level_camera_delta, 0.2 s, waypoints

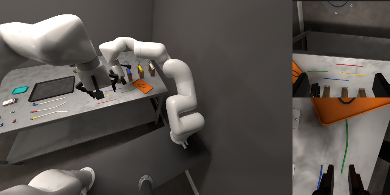R -185 552 571, 26 95 -15, 48 -26 -84, 22. L -202 356 297, 0 100 0, -92 0 -39, 89. Camera 647, 0 81 59, 100 0 0

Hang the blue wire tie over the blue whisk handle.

R436518496520529526503 L500500500
